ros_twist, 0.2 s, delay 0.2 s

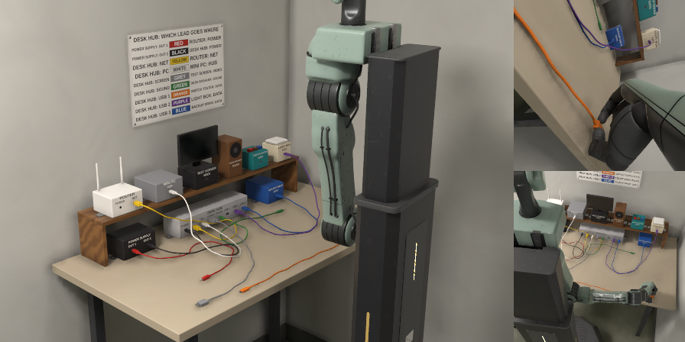R 190 -539 803, -1 -58 -82, 99 -11 7, 2, tips 22 40 129, 24 70 131, 8 52 81, -13 49 72. Base. Camera -858 1599 1760, 57 -76 -32, -80 -60 0

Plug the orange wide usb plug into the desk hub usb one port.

twist: {linear: {x: 0.000, y: 0.000, z: 0.000}, angular: {x: 0.00, y: 0.00, z: 0.00}}
gripper: {position: 0.000}
thumb: {thumb_x: 0.000, thumb_y: 0.000, thumb_z: 0.000}
index: {index_x: 0.000, index_y: 0.000, index_z: 0.000}
middle: {middle_x: 0.000, middle_y: 0.005, middle_z: -0.005}
ring: {ring_x: 0.000, ring_y: 0.002, ring_z: -0.005}
cmd_vel: {linear: {x: 0.000, y: 0.000}, angular: {z: 0.00}}
